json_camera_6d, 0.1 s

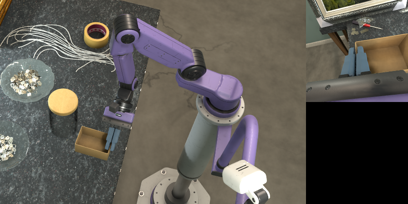R -139 144 1660, -28 96 4, -96 -28 1, 6. Camera 1659, 14 -53 -84
{"arm": {"position": [-0.139, 0.144, 1.660], "rotation": [-0.022, 0.032, -0.999, -0.961, -0.276, 0.012], "gripper": 0.006}}

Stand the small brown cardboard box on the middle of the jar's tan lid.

{"arm": {"position": [-0.139, 0.138, 1.652], "rotation": [-0.026, 0.031, -0.999, -0.959, -0.283, 0.017], "gripper": 0.004}}
